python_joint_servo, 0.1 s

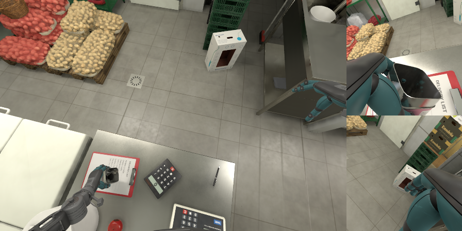R joints 1 142 -36 124 -27 6 156, 418 -486 502, 0 0 -100, 100 0 0, 96, tips 15 -12 123, 21 106 124, 4 106 125, -13 107 122. L joints -62 61 -7 120 -28 -27 98, 199 349 140, -1 -16 -99, -99 -15 4, 67, tips 16 -6 125, 20 -89 125, 3 -88 125, -13 -88 122. Torso joints 685. Base. Head -3 69. Camera 216 -3 963, 36 -2 -93, -5 -100 0
right.servo_j([0.010, 2.473, -0.635, 2.163, -0.476, 0.105, 2.730])
right.gripper.move(0.096)
right.move_thumb(0.015, -0.012, 0.123)
right.move_index(0.021, 0.106, 0.124)
right.move_middle(0.004, 0.106, 0.125)
right.move_ring(-0.013, 0.107, 0.122)
left.servo_j([-1.078, 1.064, -0.126, 2.098, -0.495, -0.480, 1.714])
left.gripper.move(0.067)
left.move_thumb(0.016, -0.006, 0.125)
left.move_index(0.020, -0.089, 0.125)
left.move_middle(0.003, -0.088, 0.125)
left.move_ring(-0.013, -0.088, 0.122)
torso.move(0.685)
base.move(0.000, 0.000, 0.000)
head.move(-0.051, 1.200)

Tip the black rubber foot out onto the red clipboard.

right.servo_j([0.007, 2.474, -0.634, 2.163, -0.476, 0.102, 2.730])
left.servo_j([-1.143, 1.085, -0.051, 2.071, -0.511, -0.492, 1.736])
left.gripper.move(0.053)
left.move_thumb(0.018, -0.045, 0.117)
left.move_index(0.020, -0.066, 0.123)
left.move_middle(0.004, -0.077, 0.124)
left.move_ring(-0.013, -0.083, 0.122)
head.move(-0.053, 1.200)
